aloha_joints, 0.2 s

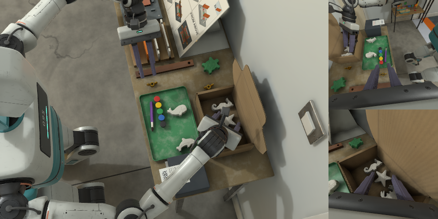R joints 77 15 -63 55 -104 64 -15, 708 -27 820, 41 47 -78, 75 -66 -1, 64. L joints 74 55 -52 102 -69 85 -38, 464 156 912, 5 -63 -78, -100 -8 0, 29. Torso joints 203. Base. Camera 439 -408 2033, 5 35 -93, 99 -17 -1
[1.287, 0.960, -0.910, 1.775, -1.212, 1.489, -0.664, 0.23, 1.350, 0.255, -1.097, 0.954, -1.818, 1.118, -0.264, 0.50, 0.203, 0.000, 0.000, 0.000]

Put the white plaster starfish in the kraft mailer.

[1.287, 0.960, -0.910, 1.774, -1.212, 1.489, -0.665, 0.23, 1.350, 0.254, -1.097, 0.950, -1.817, 1.119, -0.265, 0.56, 0.203, 0.000, 0.000, 0.000]
